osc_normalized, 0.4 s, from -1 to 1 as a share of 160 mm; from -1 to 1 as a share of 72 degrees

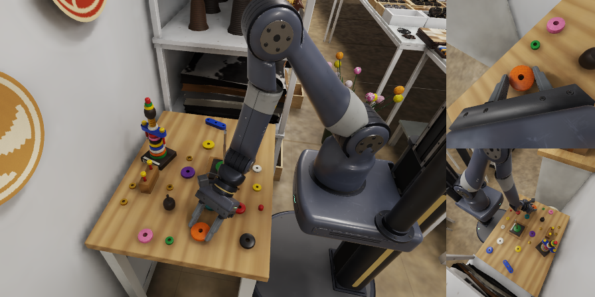R 426 221 24, 35 62 -71, 87 -50 0, 53. Base. Camera 310 577 677, 12 -72 -68, -98 -19 2

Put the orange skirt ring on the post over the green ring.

[-0.013, -0.164, 0.428, -0.001, 0.001, -0.045, 0.22, 0.000, 0.000, 0.000]
